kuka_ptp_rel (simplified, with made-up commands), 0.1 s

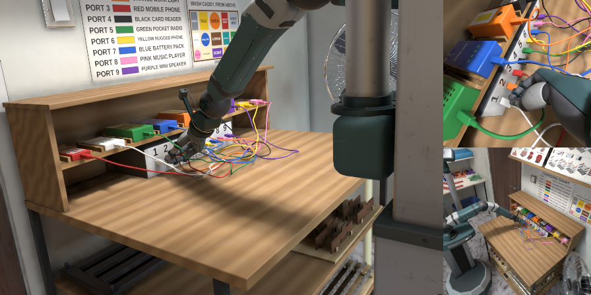R joints -81 69 66 1 100, 151 776 831, -49 71 -51, 83 19 -53, 0, tips 15 46 123, 24 51 125, 6 50 124. Torso joints 645. Base. Camera -566 7 1117, 75 61 -25, 61 -79 -8

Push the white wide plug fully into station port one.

PTP_REL {A1 -0.06, A2 0.27, A3 -0.64, A4 0.38, A5 0.04}
